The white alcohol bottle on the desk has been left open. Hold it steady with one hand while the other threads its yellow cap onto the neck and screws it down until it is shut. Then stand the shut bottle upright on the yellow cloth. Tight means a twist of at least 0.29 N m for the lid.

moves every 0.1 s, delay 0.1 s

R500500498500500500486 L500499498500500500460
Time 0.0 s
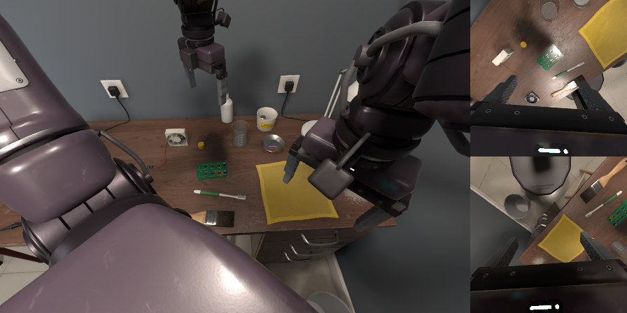C551 R534568285500600500426500567110e571481215 L480571365500600500574500433110e428493310

R499500500501501501500 L500501501501499500460
R498502502502503502500 L501503506502497500460
R497505506504506503500 L503507514504494500500
R496507510506509504500 L505511523506491500460
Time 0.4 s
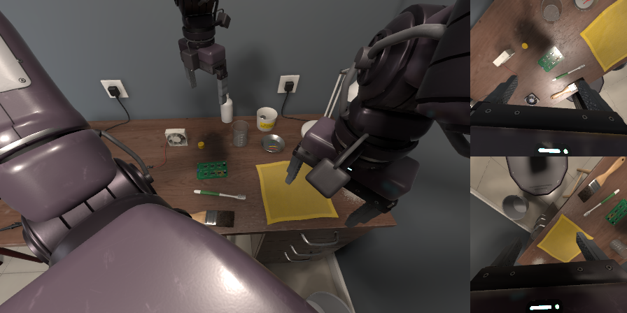C551 R534569286498600502428497569096e573482216 L481572368500600502577501436100e429493311

R495509513507511506500 L505513530508488500465
R494511515508513508500 L506515533509487500500
R493511516508514509500 L506516534510486499500
R494510516508514509500 L506517535510486498500
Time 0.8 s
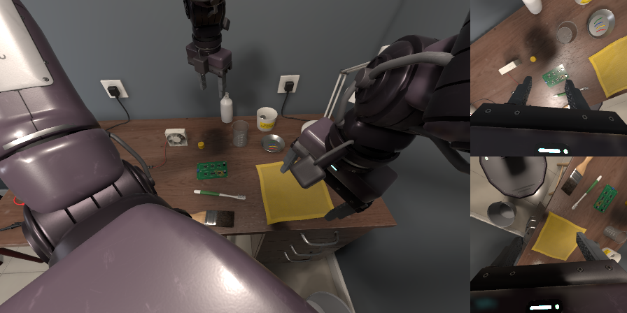C551 R531574293490599514443483580096e579486218 L483579382498599513587508451058e432496317

R493510516507513509500 L506516535510486497500
R493511516507513510500 L506516535510486497500e508518521
R493511516507513511500 L506516535510487497500
R494510516506513511500 L506517535510487497500
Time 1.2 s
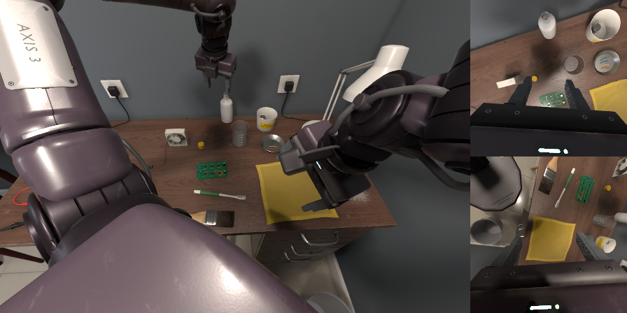C551 R528579301480594527464467587096e587492222 L486587398498596527596510473058e436502325

R494510515506513511500 L507515535511487496500
R494510515506512512500 L507515535511487495500
R493509515506512512500 L506516534510487495500e512521518
R493509516505512512500 L505517534510488495500e512523518
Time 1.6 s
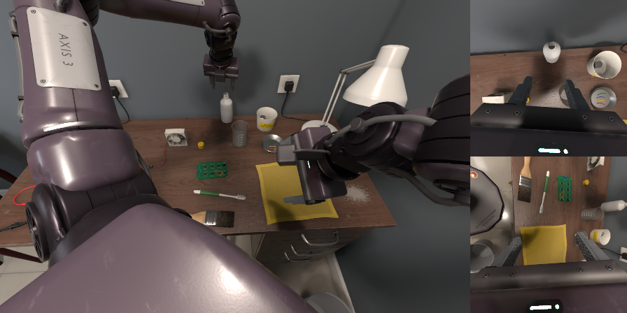C551 R525583308470587540489455589096e594500225 L489595414496591541600507494058e442508332

R494509515504511512500 L503519531509490495500e514519514
R495508513504509512500 L503521526506494496500
R496506509504507510500 L502518518503497498500
R497504506503505506500 L501513511
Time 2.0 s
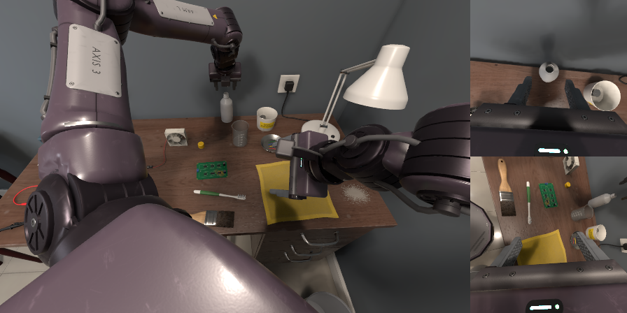C551 R523587315462578550511450586096e599508229 L490604427496587549600501507058e447516338

R498502502501502503500 L500507504
L499502500
hold
L500499498
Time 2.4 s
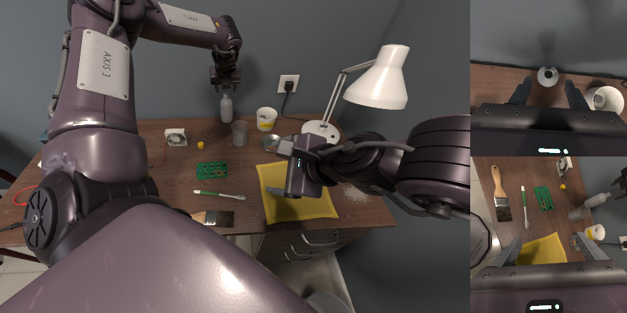C551 R522588317461575553516449585096e600511230 L490607430496587550600500508058e450519340

hold
hold
L500498498
R500499498 L500497497
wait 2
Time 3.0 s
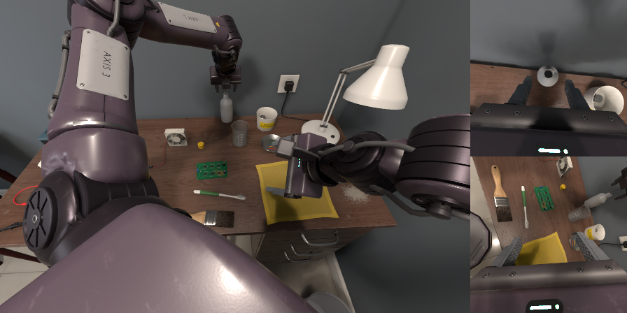C551 R522588316461575552516449585096e600511230 L490607430496587550600500508058e450519339

R500499498
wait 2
L500503501
L499508504
L499514507
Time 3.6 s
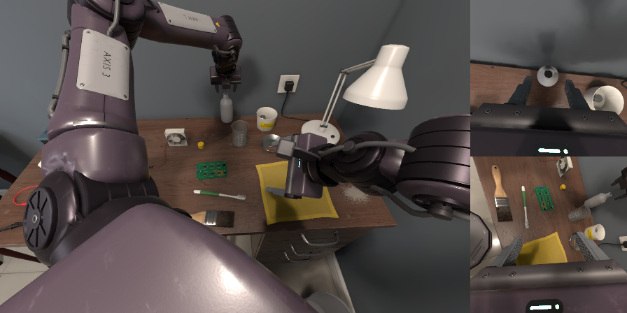C551 R522588316461575553516449585096e600511230 L490608430496587550600500508058e450519340

L499518509500500500495
L499517508
L499512506
L499507504
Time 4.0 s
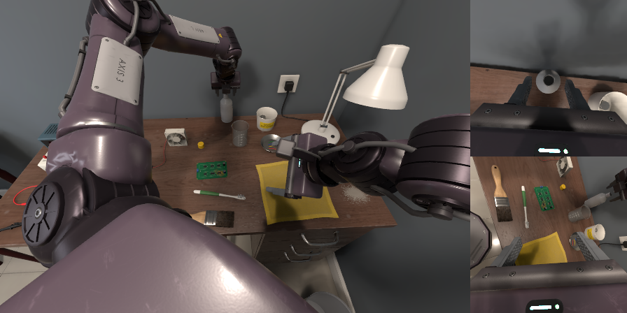C551 R522588316461575552516449585096e600511229 L490615434496587549600501508058e454524342

L500503501
L500500500
L500499499
hold
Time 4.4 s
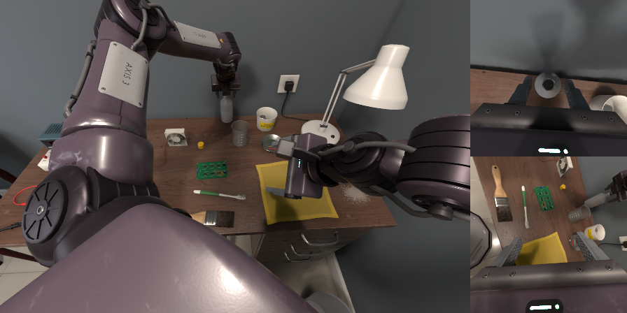C551 R522588316461575553516449585096e600511229 L489618436496587550600500508058e455526343

L500499498501500500495
hold
L499498498500500500495
hold
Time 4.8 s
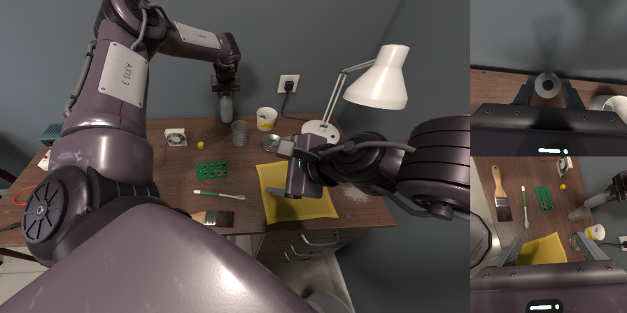C551 R522588316461575553516449585096e600511229 L490618436496586550600500508048e455526343

L499498499500500500495
hold
L500499498500500500495
hold
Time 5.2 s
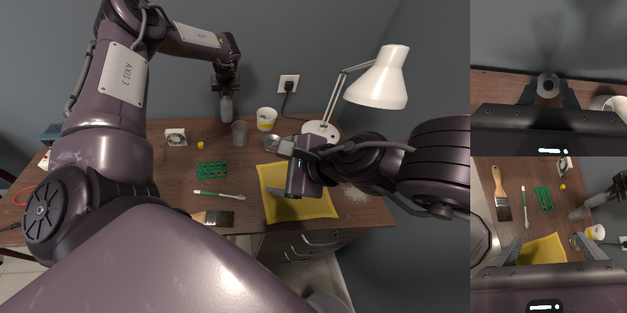C551 R522588316461575553516449585096e600511229 L489618436496587550600500508038e455526343

L500499498500500500495
hold
L500498499500500500495
hold
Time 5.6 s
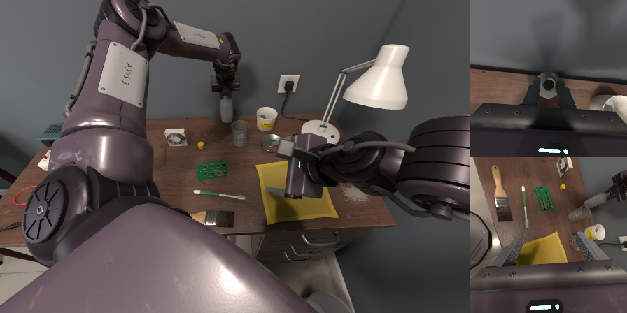C551 R522588316461575552516449585096e600511230 L489618436496587550600500508028e455526343

L500498498501500500495
hold
R500499499500501501500
R499500501501502502500 L499494499
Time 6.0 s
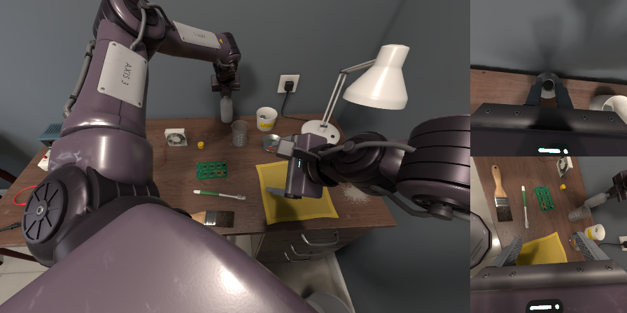C551 R522588316461575552516449585096e600511230 L489618436496586550600500508022e454525343

R498502503502503504500 L500488499500500500495
R497505507502505507500 L500479498
R496506510502507511500 L501470497
R495508513503508513500 L501463494
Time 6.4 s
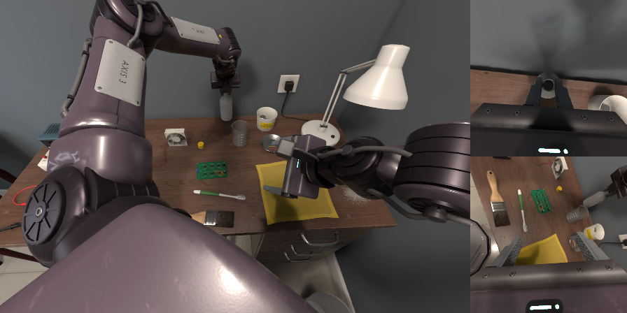C551 R521589318459572556523449583096e602514230 L489613436496586550600500508021e454523342

R495509515503509514500e507525509 L502459489
R494509515503509516500e507527509 L502458484e490485492
R493508515503508516500 L502460479e487487492
R494508515503508516500 L503468473499505500500
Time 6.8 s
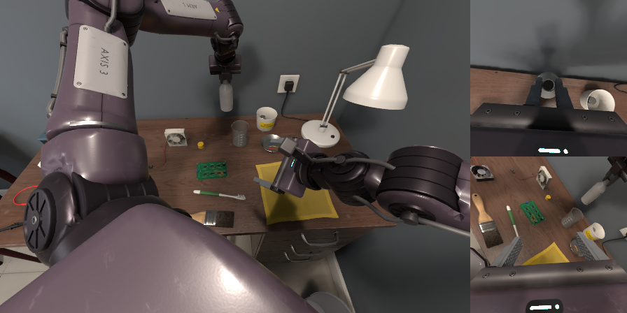C551 R519594325452560564545454577096e605525234 L490597432496586550600500507021e449516338

R494509515503507516500 L505478469498511500500
R494509515502507517500 L506489465498515501500
R494508515502506517500 L507495462499517500500
R495508515502505517500 L507498461499518500500
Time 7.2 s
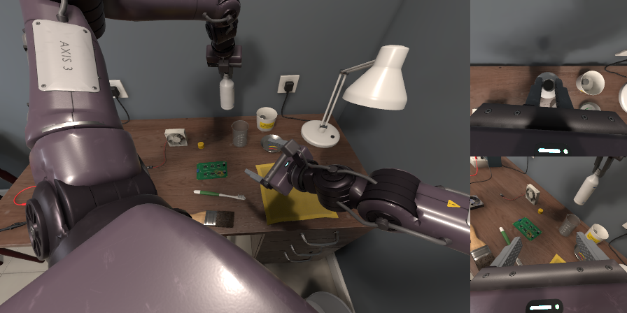C551 R516598333447545572563465569096e607540237 L492587419503587549600501493021e438512333

R494508514502505517500 L507499461499518500500
R494509514502505518500 L508499461499518500500
R495509514501504517500 L507499461500518500500e476509489
R496508513501503516500 L507499461501518499500e476512489
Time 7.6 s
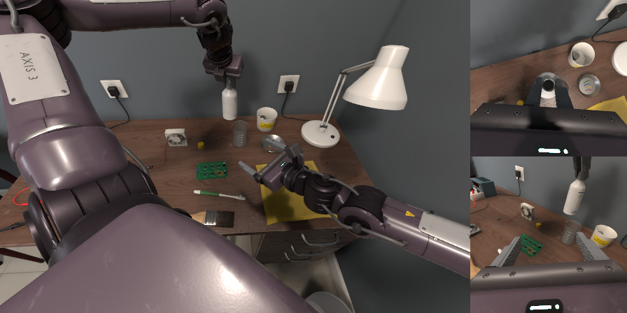C551 R513602340443528577576482563096e606556239 L496587402516588545594500466021e424516328

R496505510502502514500 L507500460501518499500
R497504507501502510500 L506504460501517499500
R498502505500501507500 L506508459501517500500
L507514458500517500500e484530496
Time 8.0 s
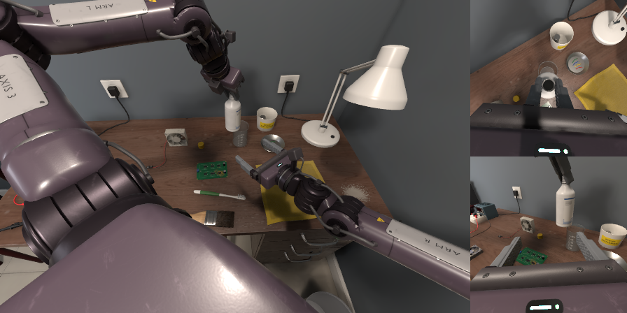C551 R512606346441515579580498560096e603567241 L499588385529587540581500442021e412525324

L507518458500516500500e487519493
R501500498 L507518460500515500500e489504490
L505516465500514500500
L503513474500510500500
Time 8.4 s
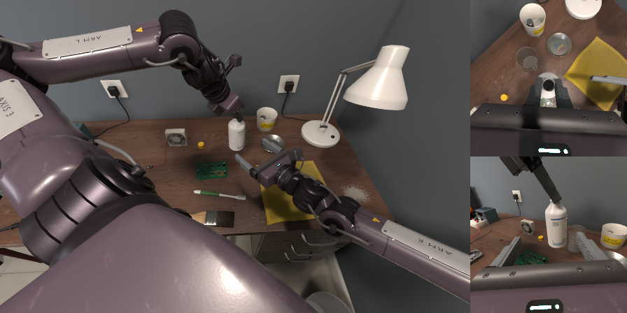C551 R512606346441514579580500560096e602569241 L502595368538587532564500423021e406533320

R500499499 L502507483500506500500
L501503491
hold
hold
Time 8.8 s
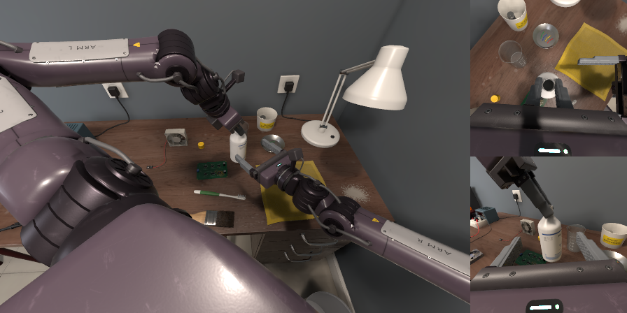C551 R512606346441514579580500560096e602569241 L503600360541587528556500417021e405530318

hold
hold
hold
L499499499
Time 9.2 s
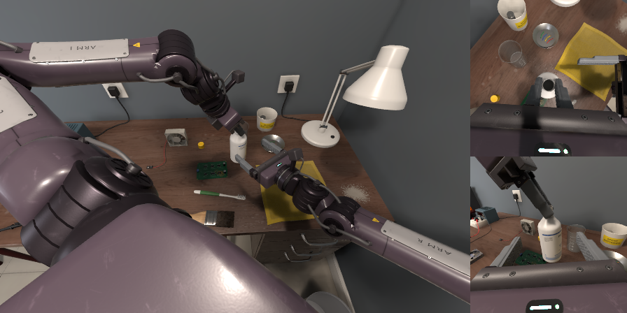C551 R512606346441514579580500560096e602569241 L503600360541587528556500417021e405530317

hold
L499498499
hold
hold
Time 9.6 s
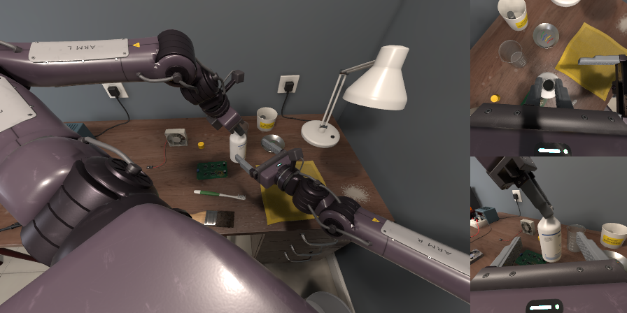C551 R512606346441514579580500560096e602569241 L503600360541587528556500417021e405530317

R497500503
R492502509
R487505516
R483507522
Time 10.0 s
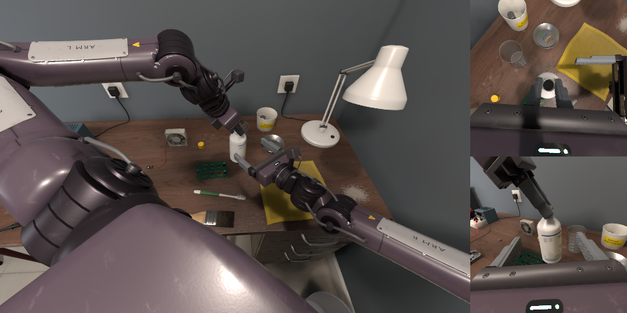C551 R510607349441514579580500560096e600570243 L503600360541587528556500417021e404530317

R481507524 L500499498500501499500
R481506524500500500495 L500499498
R484504521
R487503516
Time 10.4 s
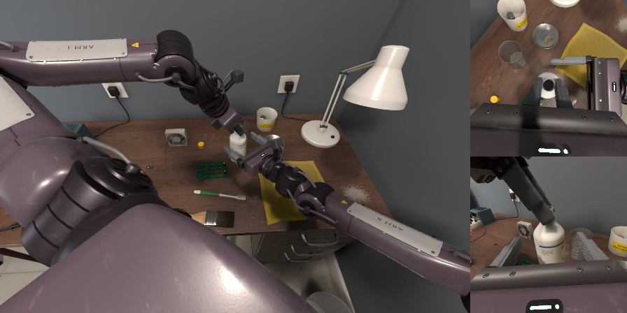C551 R502610360441514579580500560096e590573251 L503600360542586528555500417021e404529316

R491501510501500500495
R495499505
R499499501500501500495
hold
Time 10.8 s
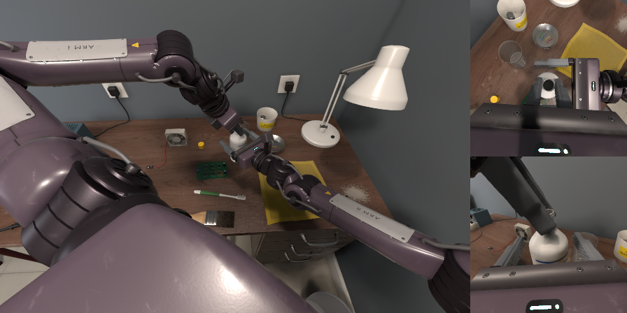C551 R498611365441513579580500560087e584575255 L503600360542586528555500417021e404529316

R500499498500500500494
hold
R500499499500500500495
hold
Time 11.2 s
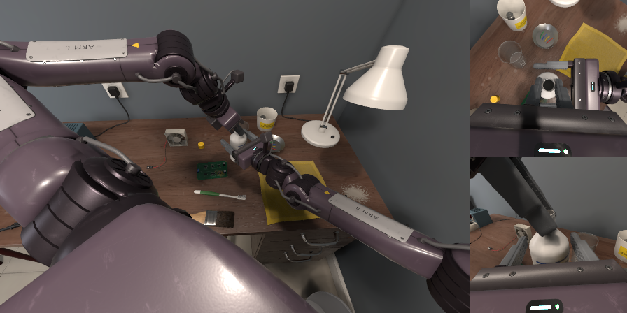C551 R498611365441513580580500560076e584575255 L503600360542586528555500417021e404529317

R500499498500500500495
hold
R501499499500500500495
hold
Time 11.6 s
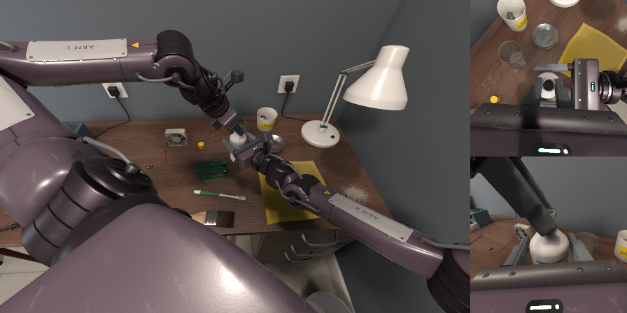C551 R498611365441513580580500560066e584575255 L503600360542586528555500417021e404529317

R500499498501500500495
hold
R500499498500500500495
R500499499
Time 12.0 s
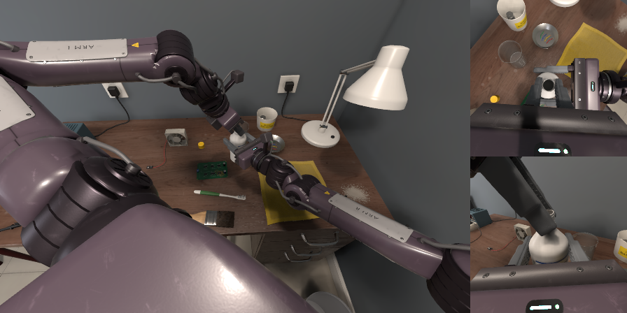C551 R498611365441513580580500560056e584575255 L503600360542587527555500416021e404529317

R499499499500500500495
hold
R500499498
hold
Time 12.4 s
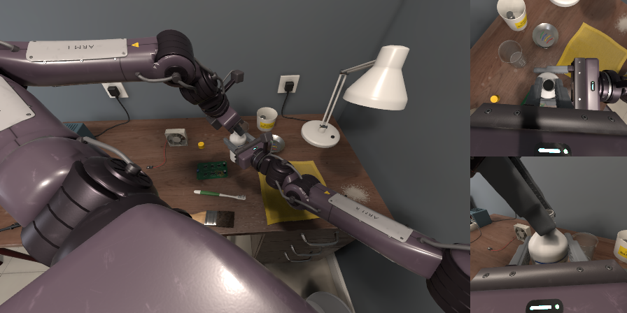C551 R498611365441513580580500560054e584575255 L503600360542587527555500417021e404529317

hold
L500499499501500500534
hold
hold
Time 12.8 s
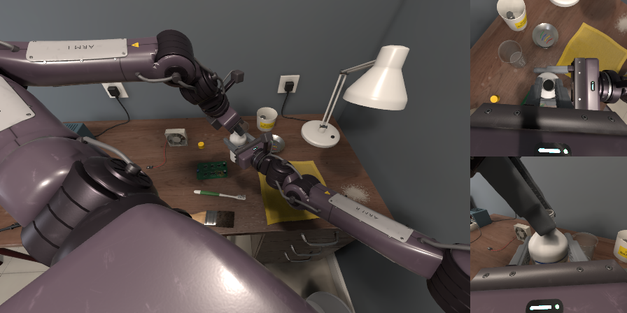C551 R498611365441513580580500560054e584575255 L503600360542587528555500417021e404529317

hold
hold
hold
R500498499500500500495
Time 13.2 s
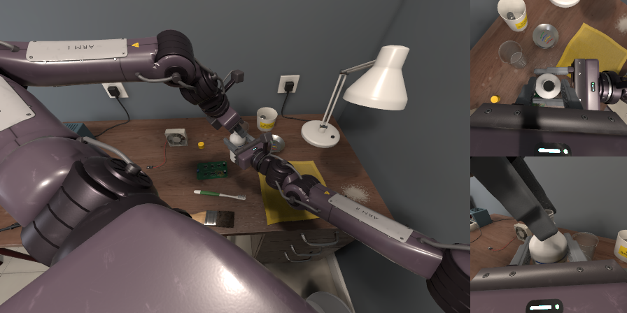C551 R498611365441513580580500560053e584575255 L503600360542586528555500417050e404529317

hold
L499498498
L497493497
L493488497
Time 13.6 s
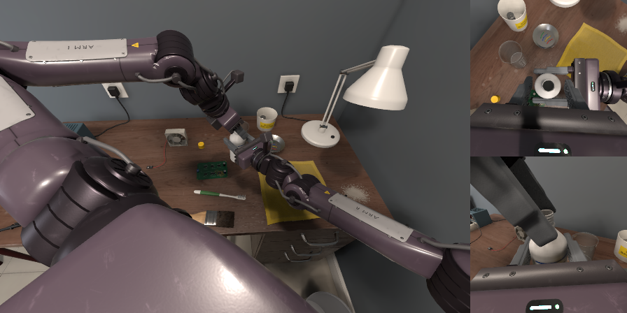C551 R498611365441513580580500560053e584575255 L503600360542586528555500417055e404529316

R500499498500500500505 L485484501500501502500
L477483507499504505500
L470487516498507509500
R501499499500500500505 L466494524498510512500
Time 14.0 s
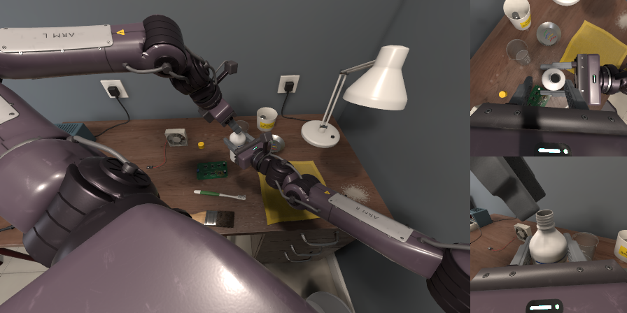C551 R498611365441513580580500560052e584575255 L497594362539588526553502415055e402524311

L466505527497512513500
L468516526497511513500
L473528522497510512500e517497519
L477537518497509510500e517501520
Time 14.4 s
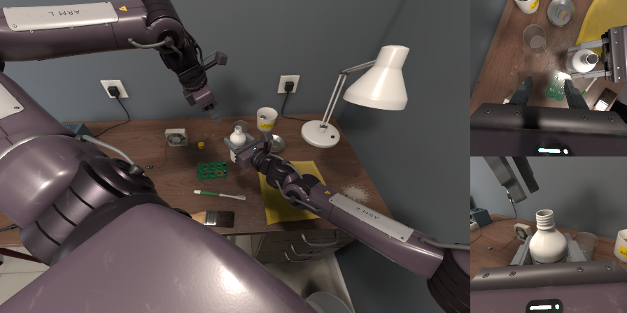C551 R498611365441514580580500560052e584575255 L482596373526595517537506407055e407520314

L479542516497509509500
L480545515497509509500
L480547514497509509500
L480546513497509508500
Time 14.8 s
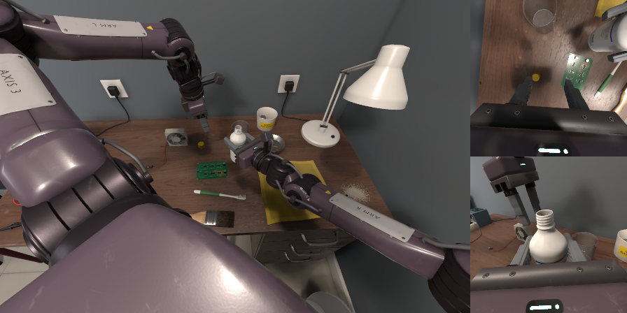C551 R498611365441514580580500560052e584575255 L473614381514599508523505403055e414522323

L482542513497508507500
L484537511497507506500
L489527507498506505500
L493517503499504503500
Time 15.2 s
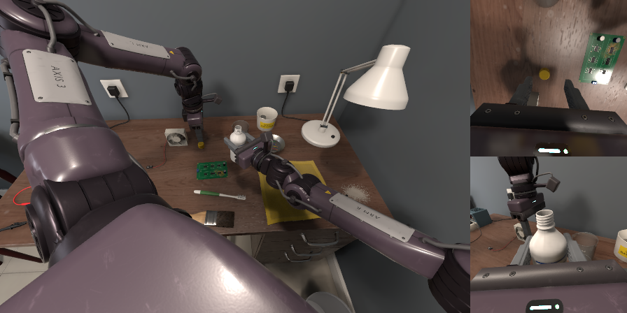C551 R498611365441514580580500560052e584575255 L465633388503600502510501400055e425525333

L496507500
L498500499500500501500
hold
L500499498
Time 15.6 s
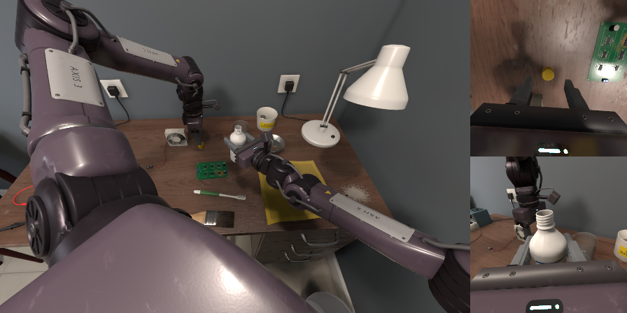C551 R498611365441514580580500560052e584575255 L463638389500600500506500400055e429526335

L500500498
L499504499
L499509499
L499515499
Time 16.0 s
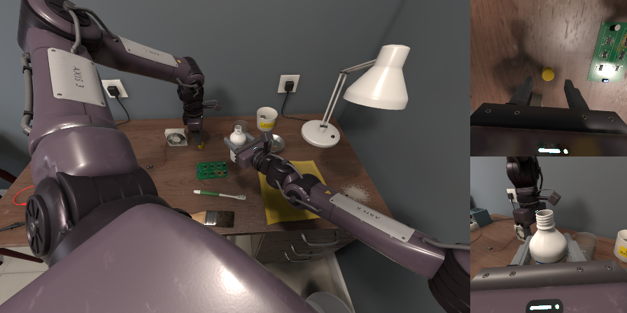C551 R498611365441514579580500560052e584575255 L463639389500600500506500400055e430526336

L499519500500500500491
L499518499
L500513498
L500508498
